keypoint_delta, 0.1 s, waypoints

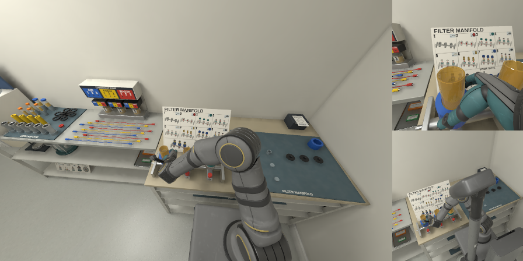R -164 619 391, -60 71 36, 58 7 81, 74, tips 13 -5 105, 19 81 106, 4 82 106. Base. Camera 1550, 0 73 69, 100 0 0

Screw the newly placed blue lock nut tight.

R517494514485477444465509467t500487494i499514494m500514495 B500500500
